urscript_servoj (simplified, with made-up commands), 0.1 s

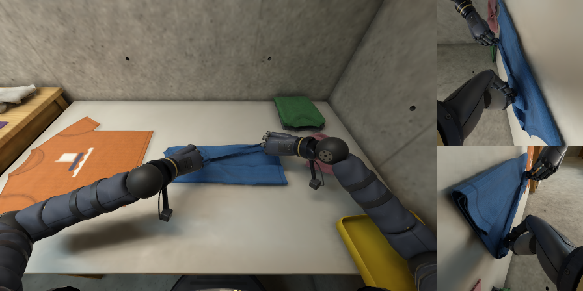R joints 17 45 -21 117 61 -51 -74, 548 -189 33, 76 0 -65, 0 100 0, 0, tips 15 42 125, 22 53 126, 7 47 123, -13 47 122, -28 49 109. L joints 37 45 -60 136 13 -67 -10, 473 100 44, 71 23 -67, -31 95 0, 0, tips 13 -42 125, 22 -51 126, 4 -47 125, -13 -47 122, -28 -49 109. Torso joints 582. Base. Head 0 49. Camera 128 0 511, 66 0 -75, 0 -100 0
right: servoj([0.3016, 0.7859, -0.3741, 2.0367, 1.0724, -0.8902, -1.2901])
right: rq_move(255)
right: set_thumb([0.015, 0.042, 0.125])
right: set_index([0.022, 0.053, 0.126])
right: set_middle([0.007, 0.047, 0.123])
right: set_ring([-0.013, 0.047, 0.122])
right: set_little([-0.028, 0.049, 0.109])
left: servoj([0.6475, 0.7894, -1.0541, 2.3735, 0.2260, -1.1710, -0.1692])
left: rq_move(255)
left: set_thumb([0.013, -0.042, 0.125])
left: set_index([0.022, -0.051, 0.126])
left: set_middle([0.004, -0.047, 0.125])
left: set_ring([-0.013, -0.047, 0.122])
left: set_little([-0.028, -0.049, 0.109])
set_torso([0.582])
set_base([0.000, 0.000, 0.0000])
set_head([-0.0007, 0.8497])

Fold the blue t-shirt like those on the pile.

right: servoj([0.3136, 0.7856, -0.3783, 2.0312, 1.0810, -0.9071, -1.2812])
right: set_thumb([0.020, 0.080, 0.104])
right: set_index([0.018, 0.028, 0.115])
right: set_middle([0.005, 0.040, 0.120])
right: set_little([-0.028, 0.050, 0.109])
left: servoj([0.6472, 0.7930, -1.0511, 2.3742, 0.2374, -1.1691, -0.1671])
left: set_thumb([0.020, -0.080, 0.103])
left: set_index([0.018, -0.028, 0.115])
left: set_middle([0.005, -0.038, 0.120])
set_base([0.000, 0.000, 0.0001])
